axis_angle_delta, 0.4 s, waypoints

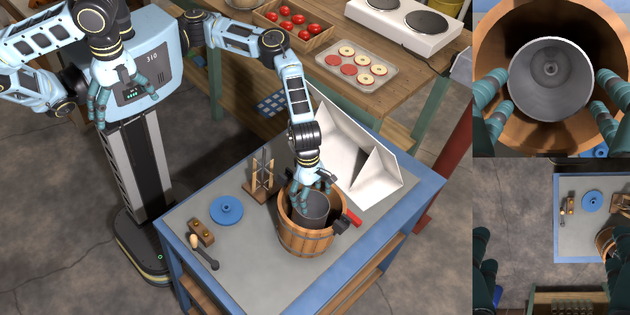R 372 -176 592, 0 0 -100, 0 100 0, 112, tips 19 -66 131, 19 66 131, -19 66 131, -19 -66 131. L 653 178 212, 26 0 -97, 0 -100 0, 82, tips 19 50 132, 19 -49 132, -19 -48 132, -19 49 132. Base. Camera 1019 -422 1199, -48 42 -77, 66 75 0

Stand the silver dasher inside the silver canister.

right position: 0.0 0.0 0.0; rotation: 0.02 -1.00 -0.02 0.1
left position: -7.4 0.4 2.8; rotation: 0.03 -0.25 0.97 5.0; gripper: 5.0; thumb: 0.0 -1.8 -0.1; index: 0.0 1.8 -0.1; middle: 0.0 1.9 -0.1; ring: 0.0 -1.8 -0.1
base: 0.0 0.0 0.0
